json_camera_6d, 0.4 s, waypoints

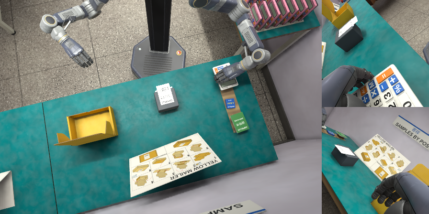R -393 -255 1062, 31 46 83, 65 53 -54, 45, tips 15 17 125, 21 77 125, 4 77 125, -12 78 122, -27 80 110. L 378 -190 1164, 0 20 98, 95 -30 5, 96, tips 15 12 122, 21 -107 123, 4 -106 125, -12 -106 121, -28 -102 103. Base. Camera 1937, 0 -19 -98
{"right": {"position": [-0.393, -0.255, 1.062], "rotation": [0.695, -0.707, 0.133, 0.647, 0.534, -0.544], "gripper": 0.045, "thumb": [0.015, 0.017, 0.125], "index": [0.021, 0.077, 0.125], "middle": [0.004, 0.077, 0.125], "ring": [-0.012, 0.078, 0.122], "little": [-0.027, 0.080, 0.110]}, "left": {"position": [0.378, -0.190, 1.164], "rotation": [-0.300, -0.935, 0.189, 0.954, -0.295, 0.055], "gripper": 0.096, "thumb": [0.015, 0.012, 0.122], "index": [0.021, -0.107, 0.123], "middle": [0.004, -0.106, 0.125], "ring": [-0.012, -0.106, 0.121], "little": [-0.028, -0.102, 0.103]}, "base": [0.000, 0.000, 0.000]}

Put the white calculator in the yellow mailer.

{"right": {"position": [-0.393, -0.255, 1.062], "rotation": [0.695, -0.707, 0.133, 0.647, 0.533, -0.545], "gripper": 0.045, "thumb": [0.015, 0.017, 0.124], "index": [0.021, 0.078, 0.125], "middle": [0.004, 0.077, 0.125], "ring": [-0.012, 0.078, 0.122], "little": [-0.027, 0.080, 0.110]}, "left": {"position": [0.357, -0.188, 1.107], "rotation": [-0.423, -0.889, 0.173, 0.906, -0.416, 0.077], "gripper": 0.088, "thumb": [0.015, -0.015, 0.126], "index": [0.021, -0.091, 0.128], "middle": [0.004, -0.097, 0.127], "ring": [-0.012, -0.100, 0.122], "little": [-0.028, -0.101, 0.104]}, "base": [0.000, 0.000, 0.000]}
